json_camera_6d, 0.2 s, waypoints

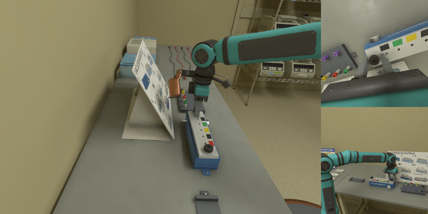R 142 14 751, -6 85 52, -13 51 -85, 35. Base. Camera 468, 6 -85 -52
{"arm": {"position": [0.142, 0.014, 0.751], "rotation": [0.990, 0.118, -0.077, -0.127, 0.510, -0.851], "gripper": 0.035}, "base": [0.000, 0.000, 0.000]}

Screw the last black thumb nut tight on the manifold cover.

{"arm": {"position": [0.142, 0.014, 0.752], "rotation": [0.873, -0.203, 0.443, 0.483, 0.478, -0.734], "gripper": 0.035}, "base": [0.000, 0.000, 0.000]}
